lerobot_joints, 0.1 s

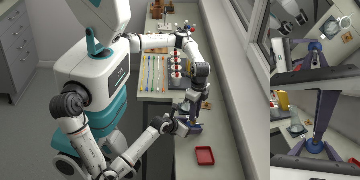R joints 27 12 -57 107 -155 52 6, 442 156 18, 43 73 -52, 86 -51 0, 82. L joints 86 39 -86 105 -92 92 -135, 443 156 74, 0 0 -100, 37 93 0, 26. Torso joints 311. Base. Camera 542 -867 967, -29 75 -60, 94 35 -1
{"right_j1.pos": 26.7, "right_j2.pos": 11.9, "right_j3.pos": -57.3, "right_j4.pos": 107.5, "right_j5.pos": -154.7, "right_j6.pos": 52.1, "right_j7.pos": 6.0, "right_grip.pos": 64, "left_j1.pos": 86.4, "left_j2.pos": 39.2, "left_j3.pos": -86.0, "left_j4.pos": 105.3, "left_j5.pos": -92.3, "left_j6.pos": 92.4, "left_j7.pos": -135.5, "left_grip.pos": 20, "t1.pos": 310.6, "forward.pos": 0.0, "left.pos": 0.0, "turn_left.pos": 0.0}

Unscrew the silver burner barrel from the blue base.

{"right_j1.pos": 26.7, "right_j2.pos": 11.9, "right_j3.pos": -57.4, "right_j4.pos": 107.1, "right_j5.pos": -154.8, "right_j6.pos": 52.1, "right_j7.pos": 5.9, "right_grip.pos": 56, "left_j1.pos": 85.8, "left_j2.pos": 39.2, "left_j3.pos": -85.6, "left_j4.pos": 105.5, "left_j5.pos": -92.7, "left_j6.pos": 92.6, "left_j7.pos": -108.4, "left_grip.pos": 0, "t1.pos": 311.3, "forward.pos": 0.0, "left.pos": 0.0, "turn_left.pos": 0.0}
